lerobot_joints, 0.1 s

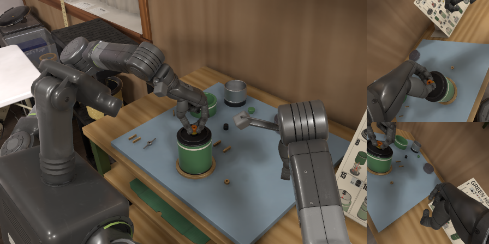R joints 135 70 -84 111 -76 84 -162, 449 -280 186, -1 0 -100, 88 47 -1, 16, tips 17 25 106, 17 69 108, 6 44 74, -10 40 66, -21 39 59. L joints 125 30 -77 113 90 -81 58, 438 3 155, -4 -3 -100, -86 52 2, 3, tips 24 -37 123, 25 -58 125, 6 -52 122, -10 -43 56, -22 -42 51. Torso joints 149. Base. Camera -84 -587 745, 52 62 -59, 74 -67 -6
{"right_j1.pos": 135.2, "right_j2.pos": 70.2, "right_j3.pos": -83.9, "right_j4.pos": 111.3, "right_j5.pos": -75.6, "right_j6.pos": 84.3, "right_j7.pos": -162.2, "right_grip.pos": 17, "right_thumb_x.pos": 17.0, "right_thumb_y.pos": 25.1, "right_thumb_z.pos": 106.4, "right_index_x.pos": 17.1, "right_index_y.pos": 68.8, "right_index_z.pos": 107.5, "right_middle_x.pos": 6.3, "right_middle_y.pos": 43.7, "right_middle_z.pos": 73.9, "right_ring_x.pos": -10.1, "right_ring_y.pos": 40.0, "right_ring_z.pos": 66.2, "right_little_x.pos": -21.3, "right_little_y.pos": 38.6, "right_little_z.pos": 59.1, "left_j1.pos": 125.2, "left_j2.pos": 29.7, "left_j3.pos": -77.2, "left_j4.pos": 113.0, "left_j5.pos": 89.8, "left_j6.pos": -81.4, "left_j7.pos": 57.5, "left_grip.pos": 3, "left_thumb_x.pos": 24.3, "left_thumb_y.pos": -37.3, "left_thumb_z.pos": 123.5, "left_index_x.pos": 24.6, "left_index_y.pos": -57.9, "left_index_z.pos": 125.3, "left_middle_x.pos": 5.7, "left_middle_y.pos": -52.0, "left_middle_z.pos": 121.8, "left_ring_x.pos": -9.9, "left_ring_y.pos": -43.0, "left_ring_z.pos": 56.1, "left_little_x.pos": -22.0, "left_little_y.pos": -42.0, "left_little_z.pos": 50.8, "t1.pos": 149.0, "forward.pos": 0.0, "left.pos": 0.0, "turn_left.pos": 0.0}

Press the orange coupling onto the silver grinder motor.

{"right_j1.pos": 135.2, "right_j2.pos": 70.2, "right_j3.pos": -83.9, "right_j4.pos": 111.2, "right_j5.pos": -75.5, "right_j6.pos": 84.4, "right_j7.pos": -162.2, "right_grip.pos": 17, "right_thumb_x.pos": 16.9, "right_thumb_y.pos": 25.2, "right_thumb_z.pos": 106.3, "right_index_x.pos": 16.9, "right_index_y.pos": 68.6, "right_index_z.pos": 107.4, "right_middle_x.pos": 6.3, "right_middle_y.pos": 43.7, "right_middle_z.pos": 74.1, "right_ring_x.pos": -10.1, "right_ring_y.pos": 40.0, "right_ring_z.pos": 66.3, "right_little_x.pos": -20.9, "right_little_y.pos": 38.7, "right_little_z.pos": 59.2, "left_j1.pos": 125.0, "left_j2.pos": 29.6, "left_j3.pos": -77.4, "left_j4.pos": 113.1, "left_j5.pos": 89.8, "left_j6.pos": -81.5, "left_j7.pos": 57.7, "left_grip.pos": 0, "left_thumb_x.pos": 20.3, "left_thumb_y.pos": -72.4, "left_thumb_z.pos": 105.0, "left_index_x.pos": 20.1, "left_index_y.pos": -39.2, "left_index_z.pos": 117.1, "left_middle_x.pos": 4.6, "left_middle_y.pos": -41.6, "left_middle_z.pos": 117.0, "left_ring_x.pos": -10.0, "left_ring_y.pos": -43.2, "left_ring_z.pos": 56.1, "left_little_x.pos": -21.6, "left_little_y.pos": -42.0, "left_little_z.pos": 50.7, "t1.pos": 148.6, "forward.pos": 0.1, "left.pos": -0.1, "turn_left.pos": 0.0}
